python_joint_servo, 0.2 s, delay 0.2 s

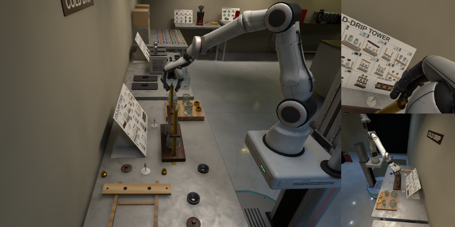R joints 50 19 102 24 34 -60, 524 -441 306, 0 -1 -100, 92 -40 0, 30, tips 21 41 177, 33 92 178, 9 92 178, -14 57 93, -30 56 85. Torso joints 553. Base. Camera 618 702 840, -7 -85 -53, -100 6 3
arm.servo_j([0.880, 0.330, 1.779, 0.424, 0.589, -1.053])
arm.gripper.move(0.030)
arm.move_thumb(0.021, 0.041, 0.177)
arm.move_index(0.033, 0.092, 0.178)
arm.move_middle(0.009, 0.092, 0.178)
arm.move_ring(-0.014, 0.057, 0.093)
arm.move_little(-0.030, 0.056, 0.085)
torso.move(0.553)
base.move(0.000, 0.000, 0.000)

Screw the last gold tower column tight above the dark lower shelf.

arm.servo_j([0.959, 0.471, 1.573, 0.463, 1.030, -1.742])
arm.gripper.move(0.031)
